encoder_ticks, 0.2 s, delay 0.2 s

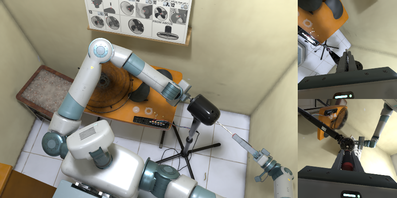R joints 42 104 -78 100 17 73 116, 409 -492 995, 44 90 -3, -39 22 89, 30. L joints 117 -4 -108 104 -99 59 -1, 550 -207 981, 44 -25 -86, 78 -37 50, 7. Torso joints 627. Base. Camera -102 -277 2259, 40 18 -90, 35 -94 -3
2522,3236,1162,3181,2242,2874,3363,30,3385,1998,824,3228,918,2719,2033,7,627,0,0,2048

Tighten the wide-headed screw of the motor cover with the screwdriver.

2659,3230,1063,3179,2201,2864,2726,0,3385,1997,824,3228,917,2721,2036,0,627,0,0,2048
